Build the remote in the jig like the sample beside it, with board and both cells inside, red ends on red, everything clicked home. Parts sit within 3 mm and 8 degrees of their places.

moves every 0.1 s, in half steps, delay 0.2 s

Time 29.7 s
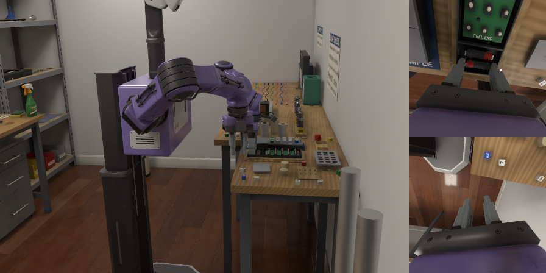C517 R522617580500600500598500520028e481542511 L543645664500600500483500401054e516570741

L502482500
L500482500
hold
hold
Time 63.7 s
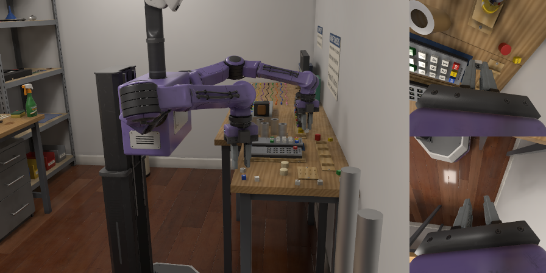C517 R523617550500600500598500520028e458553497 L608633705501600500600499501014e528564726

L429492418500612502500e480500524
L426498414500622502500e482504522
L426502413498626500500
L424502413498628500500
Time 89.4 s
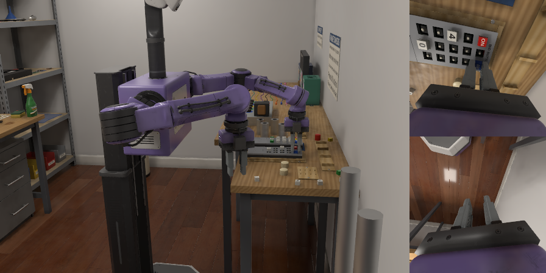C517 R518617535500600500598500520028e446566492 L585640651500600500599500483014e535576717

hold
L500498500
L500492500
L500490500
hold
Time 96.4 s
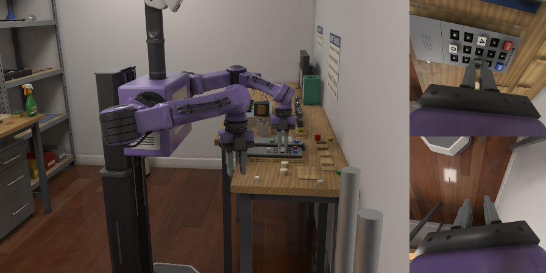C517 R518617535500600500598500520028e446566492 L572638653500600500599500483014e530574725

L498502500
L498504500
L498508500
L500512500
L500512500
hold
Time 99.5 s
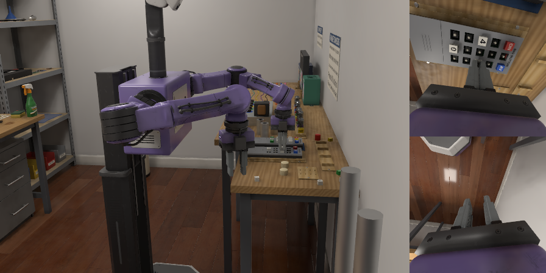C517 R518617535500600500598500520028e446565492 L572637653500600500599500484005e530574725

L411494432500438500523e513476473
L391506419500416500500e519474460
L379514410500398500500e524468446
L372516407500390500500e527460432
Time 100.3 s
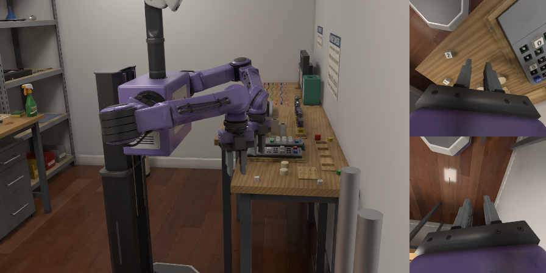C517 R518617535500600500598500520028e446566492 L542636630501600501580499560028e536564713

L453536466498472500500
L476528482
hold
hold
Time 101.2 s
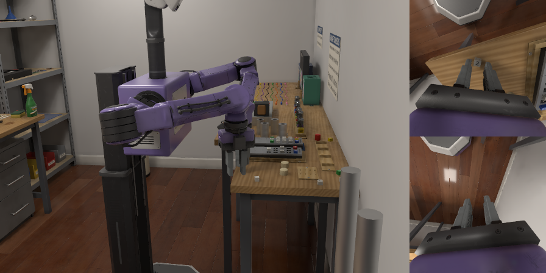C517 R518617535500600500598500520028e446566492 L529643621500600500560500580028e539562700

L500520498
hold
L500506500500500500472
hold
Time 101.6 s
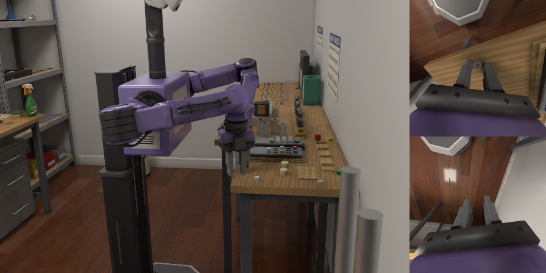C517 R518617535500600500598500520028e446566492 L529646620500600500563500578028e540564699

hold
hold
L500498500
L502482502
L507464505500504500500e494486511
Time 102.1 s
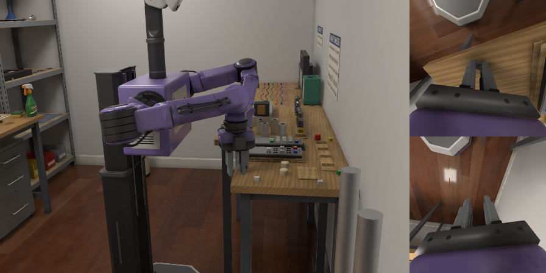C517 R518617535500600500598500520028e446566492 L529647620500600500563500578014e540564699

L521448514500522500500e491488526
L538444527500544500500e487492547
L560450545500578500500e484510562
L577460558500604500500e481526571
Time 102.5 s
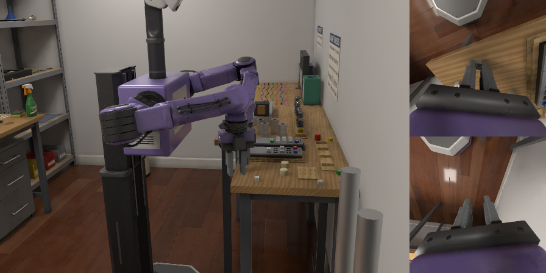C517 R518617535500600500598500520028e446566492 L531641621500600500567500574014e539562701

L586474563502624500500e483540569
L586482563502634500500e482542565
L581488562502640500500e482546556
L579490560502642500500e483544548
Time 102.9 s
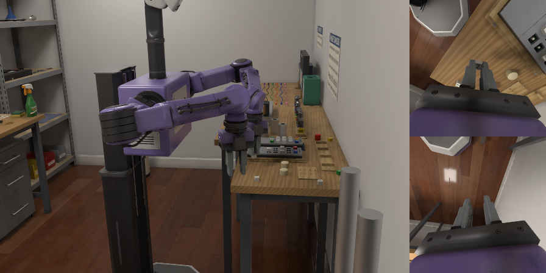C517 R518617535500600500598500520028e446566492 L542635630500600499596500529014e536565711

L579490558500642498500e482540542
L578492556500642498500e484536534
L579490558500642498500e484534532
L581490560500642500500e488532525
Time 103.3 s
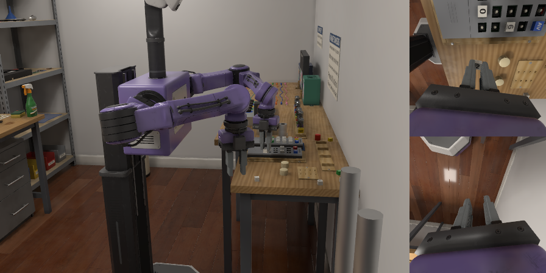C517 R518617535500600500598500520028e446566492 L555633639499600500589500455014e534572719

Re500498500 L586492565500640500500e488534521
L591496568500636500500e491532514
L588508564500616498500e492530512
L576522557500592498500e493532507
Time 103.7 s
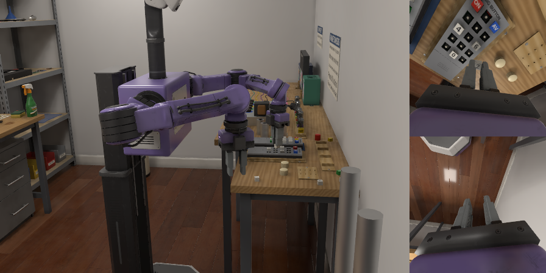C517 R518617535500600500598500520028e446566492 L568632649499600500533500406014e531577724

L553532541500558498500
L531534523
L512528510
hold
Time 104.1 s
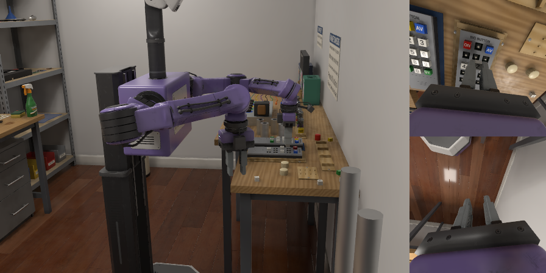C517 R518617535500600500598500520028e446566492 L579635657499600500486500401014e530582725

hold
hold
hold
L498502498
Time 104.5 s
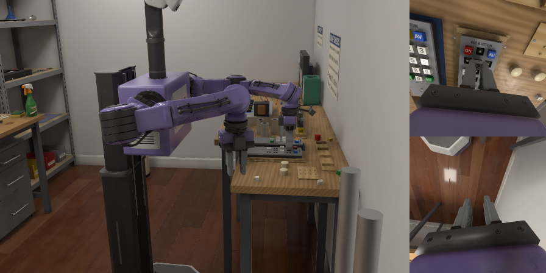C517 R518617535500600500598500520028e446566492 L580638658500600500483500401014e530584725

L498504498
L498508498
L500510500
L500510500
L500508500
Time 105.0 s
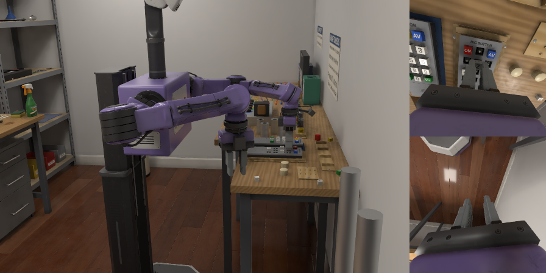C517 R518617535500600500598500520028e446566492 L580638658500600500483500401014e530584725

L500506500
hold
hold
hold
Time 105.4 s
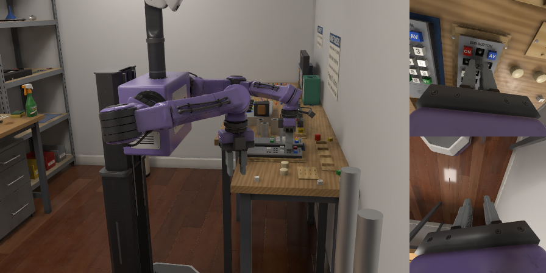C517 R518617535500600500598500520028e446566492 L580640658500600500483500401014e530585725

L500498500
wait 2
L500498500500500500510
L500498500500500500505
hold
L500496500
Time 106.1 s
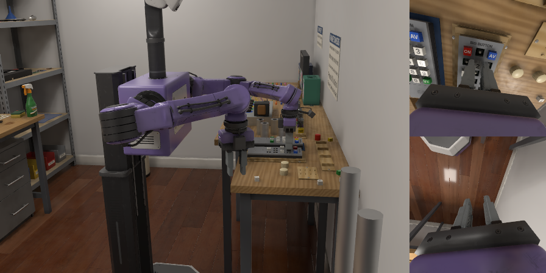C517 R518617535500600500598500520028e446566492 L580640658500600500483500401025e530585725

L500492500
hold
L500494500500500500488
hold
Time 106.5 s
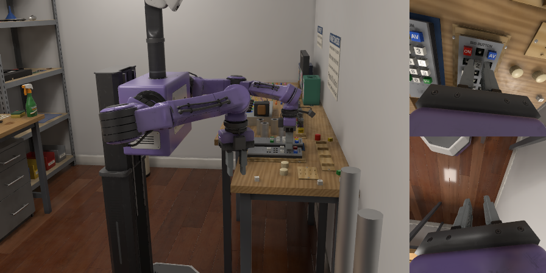C517 R518617535500600500598500520028e446566492 L580639658500600500483500401019e530585725

L500502500
L500512500
L498524500
L498534500
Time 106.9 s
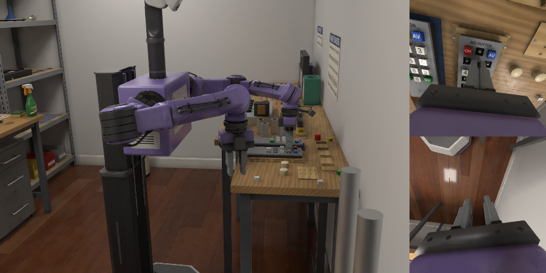C517 R518617535500600500598500520028e446566492 L580638658500600500483500401005e530584725

L500538500
L500540502
L500536502
L500516502e500512498
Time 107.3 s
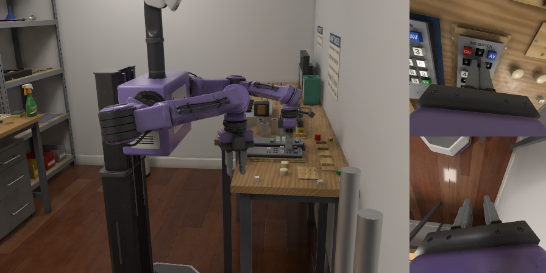C517 R518617535500600500598500520028e446566492 L580640658501600500483500401005e530585725

L500494502
L501474506
L501456516500496502500
L505440548500486500500
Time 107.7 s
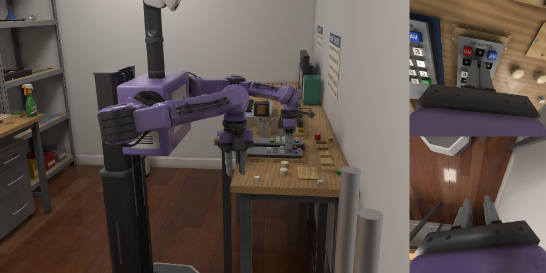C517 R518617535500600500598500520028e446566492 L580640658500600500483500401005e530585725

L510438582500472500500
L517450621500454500500e455476560
L522462646500440500523e442484568
L523470661500426500500
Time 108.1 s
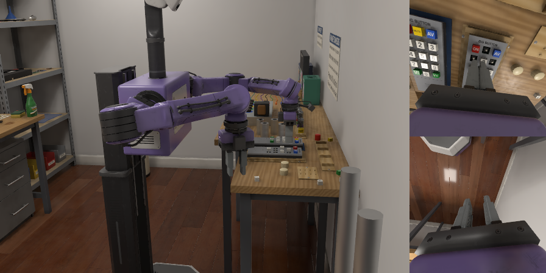C517 R518617535500600500598500520028e446566492 L580633663500600500489500401005e528581729

L522470667500418500500
L522470667500414500500
L523472669502412500500
L522474667502414500500
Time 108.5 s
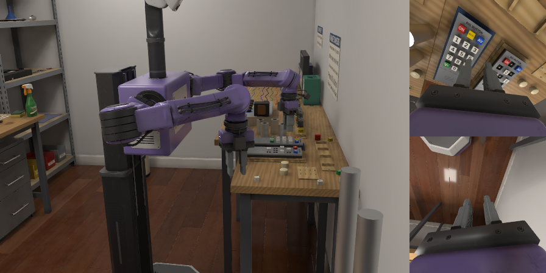C517 R518617535500600500598500520028e446566492 L584627687500600500525500403028e518579739

L521476663502418500500e463494528
L519486649500430500500e471500520
L517500629500444500500e480504514
L514526603500456500500e487508509
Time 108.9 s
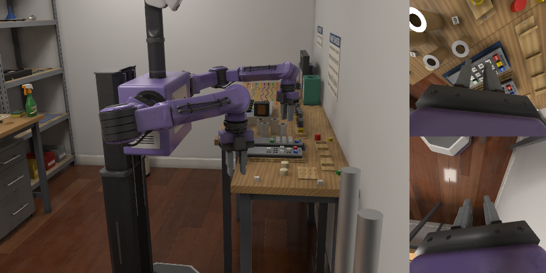C517 R518617535500600500598500520028e446566492 L587623713500600500566500425028e510576745

L511552579502466500500
L506580554502478500500
L504598532502488500500
L501596516
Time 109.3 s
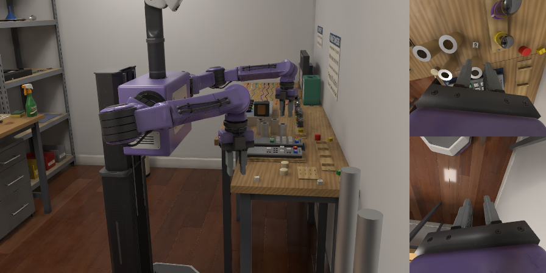C517 R518617535500600500598500520028e446566492 L590625731500600499584500446028e507577747

L501582506
L500552502
hold
hold
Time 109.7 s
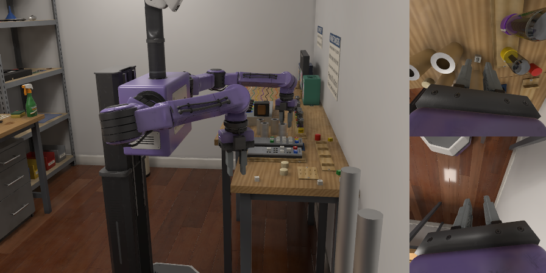C517 R518617535500600500598500520028e446566492 L590640735500600500587500451028e507580747

hold
hold
L500510500
L500520500
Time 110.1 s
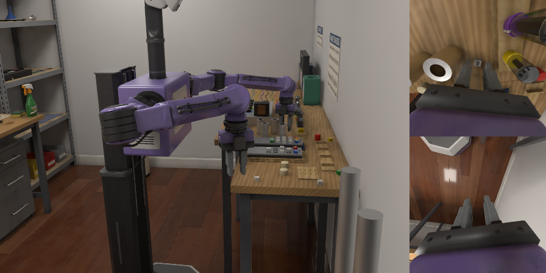C517 R518617535500600500598500520028e446566492 L590643735500600500587500451028e507580747

L500524500
L500520498
hold
L500506500500500500472
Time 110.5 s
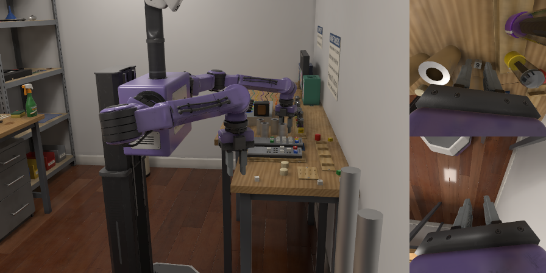C517 R518617535500600500598500520028e446566492 L590646735500600500587500451028e507581747

hold
hold
hold
L498496500
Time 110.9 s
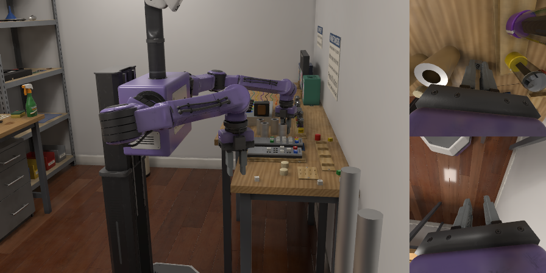C517 R518617535500600500598500520028e446566492 L590647735500600500587500451014e508581747

L498480500
L500454500
L500418498
L499390496500504500500
L495382485500510500500
L490390471500518500500
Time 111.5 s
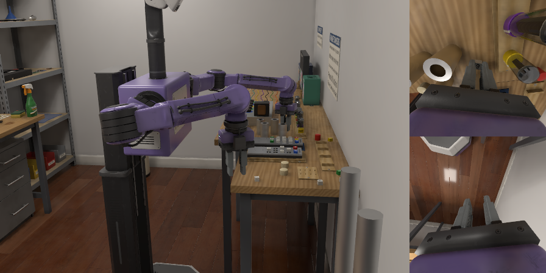C517 R518617535500600500598500520028e446566492 L590641735500600500587500451014e507580747

L483416446500526502500e502488500
L477442423500534502500e502496500
L467474392500544502500
L460498369500556500500
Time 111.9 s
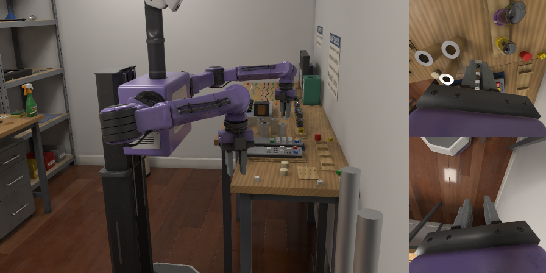C517 R518617535500600500598500520028e446566492 L589624732501600500583500444014e507576748

L453514352500566500500
L451520342498574500500
L448524337498578502500e535508479
L448526335498580502500e543510471
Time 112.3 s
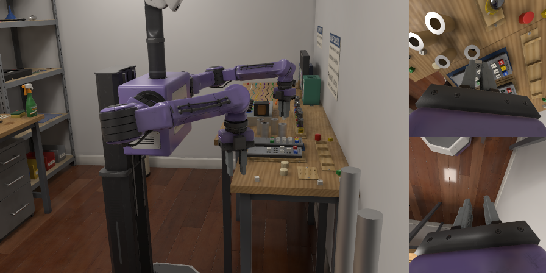C517 R518617535500600500598500520028e446566492 L584621713500600501565500424014e507576747

L448526335498580500500e552512461
L448526335498576500500e558514452
L448526335498570500500e566514440
L449530341498562500500e567516434
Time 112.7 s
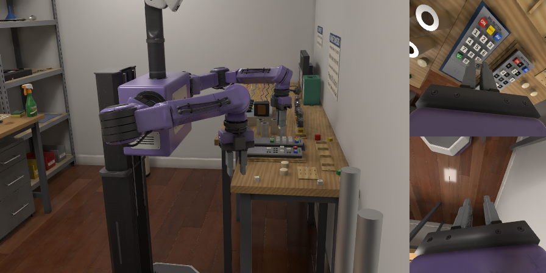C517 R518617535500600500598500520028e446566492 L577625691500600501533501406014e513577743

L455540362500548500500e560524433
L465548391498536500500e548528442
L476550429e529526462
L487546464498510500500
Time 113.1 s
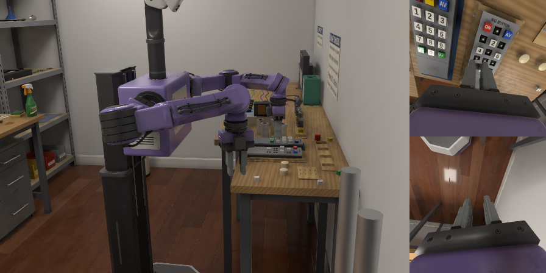C517 R518617535500600500598500520028e446566492 L568630663500600501492501400014e524580734

L495530485
L499516496
hold
L500502500
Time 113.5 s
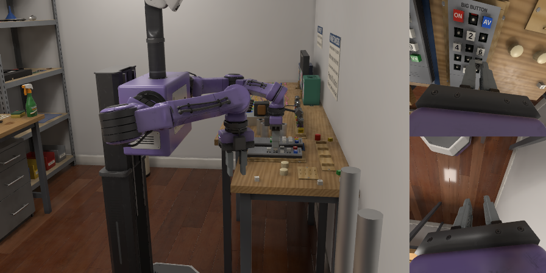C517 R518617535500600500598500520028e446566492 L565637654500600500483500401014e528583729

hold
hold
L500502502
L500504502
L500508502
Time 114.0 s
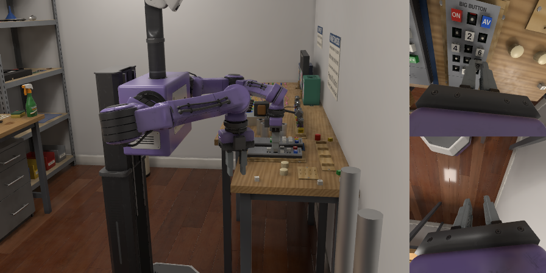C517 R518617535500600500598500520028e446566492 L565638654500600500484500401014e528584729

L500510500
L500510500
L500508500
hold
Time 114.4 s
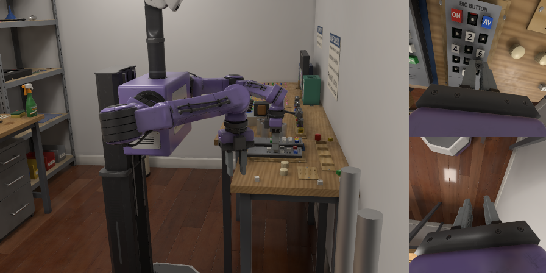C517 R518617535500600500598500520028e446566492 L565639654500600500484500401014e527584729

hold
hold
hold
L498500500500500500510
L498500500500500500505
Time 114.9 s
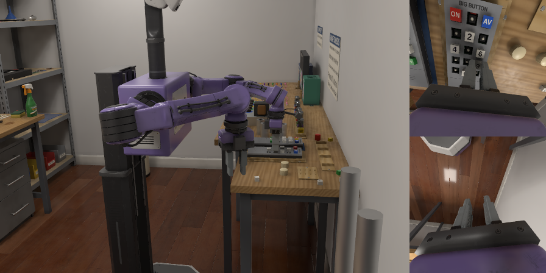C517 R518617535500600500598500520028e446566492 L565640654500600500484500401014e527584729

hold
L500500500
L500498500
L502492500
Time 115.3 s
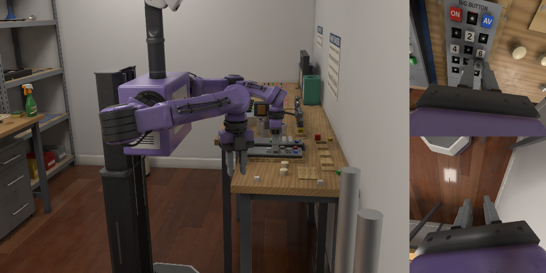C517 R518617535500600500598500520028e446566492 L565640654500600500484500401019e527584729

L502490500
hold
L500496500500500500488
hold
hold
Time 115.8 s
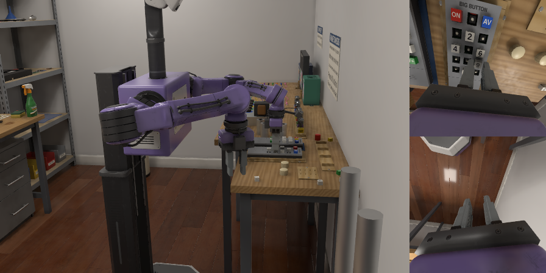C517 R518617535500600500598500520028e446566492 L566639654500600500484500401019e528584729

hold
L500506500
L500516500
L500528500
L500536500
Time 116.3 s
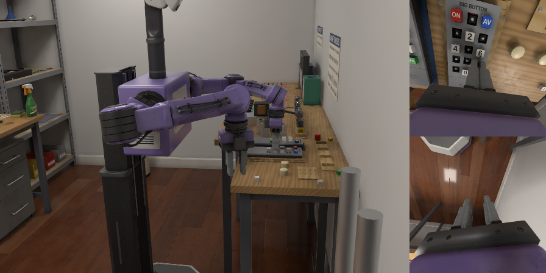C517 R518617535500600500598500520028e446566492 L566638654500600500484500401005e528584729

L500536500
hold
L500524500
L500504500e500504500
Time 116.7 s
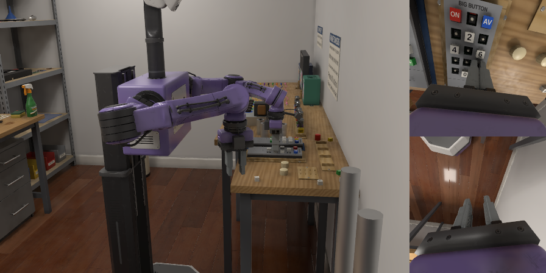C517 R518617535500600500598500520028e446566492 L565640654501600500484500401005e527584729

L499484504e498498502
L496466509
L489454529
L477452558
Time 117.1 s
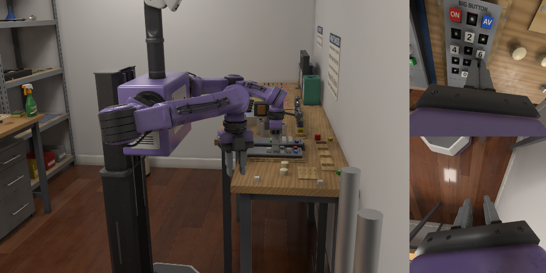C517 R518617535500600500598500520028e446566492 L565640654500600500484500401005e528585729

L465466594
L455486625
L449500646500500500523
L442506654
